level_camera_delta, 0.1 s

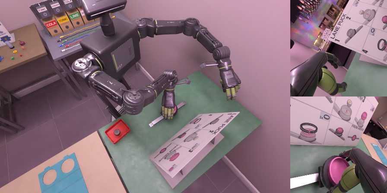R 109 803 426, 0 100 -1, -7 -1 -100, 96, tips 15 -16 122, 21 107 124, 4 108 124, -13 105 121, -27 102 104. L 409 674 440, 30 92 -26, -2 28 96, 50, tips 15 -14 124, 24 -78 125, 6 -79 126, -10 -40 66, -21 -39 59. Base. Camera 870, -5 83 55, 100 6 0

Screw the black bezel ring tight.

R499500502500461500500t500493496i500514491m500507497r501510496l500509493 L500499500t500500500i500500500m500500500r500500500l500500500 B500500500
